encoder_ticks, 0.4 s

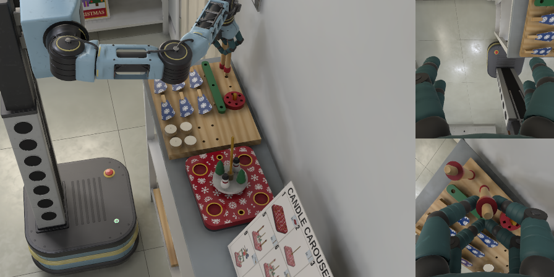R joints 83 13 -83 69 80 -81 100, 571 -3 177, 14 14 -98, 72 -69 0, 12, tips 19 -12 130, 19 16 131, -19 6 130, -19 -5 130. L joints 110 65 -89 117 -74 103 -37, 402 256 319, 0 0 -100, 0 -100 0, 112, tips 19 66 131, 19 -66 131, -19 -66 131, -19 66 131. Torso joints 727. Base. Camera 125 -1450 1475, 17 63 -76, 97 -22 4
2994,2196,1100,2835,2956,1127,3181,12,19,-12,130,19,16,131,-19,6,130,-19,-5,130,3297,2793,1040,3376,1210,3225,1631,112,19,66,131,19,-66,131,-19,-66,131,-19,66,131,727,0,0,2048

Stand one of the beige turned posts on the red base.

3029,2357,1120,2982,3003,1084,3165,0,19,-3,126,19,-1,124,-19,-8,123,-19,8,123,3300,2790,1042,3373,1213,3229,1632,112,19,66,131,19,-66,131,-19,-66,131,-19,66,131,724,0,0,2048
